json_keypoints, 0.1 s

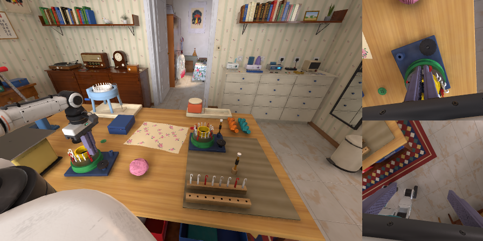R 433 -250 384, 0 0 -100, 0 -100 0, 128. L 185 704 102, 0 0 -100, -81 -58 0, 6. Base. Head 46 32. Camera 133 64 572, 59 61 -52, 72 -70 0
{"right": {"points": [432.5, -250.4, 503.5, 432.6, -176.3, 383.6, 432.5, -324.3, 383.5]}, "left": {"points": [185.1, 704.0, 221.6, 174.7, 696.9, 101.5, 195.7, 711.8, 101.6]}, "base": [0.0, 0.0, 0.000], "head": [0.798, 0.551]}

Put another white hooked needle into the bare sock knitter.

{"right": {"points": [432.6, -250.6, 503.3, 432.6, -176.5, 383.4, 432.5, -324.5, 383.3]}, "left": {"points": [185.2, 704.0, 248.6, 169.8, 693.4, 128.5, 200.6, 715.4, 128.6]}, "head": [0.796, 0.553]}
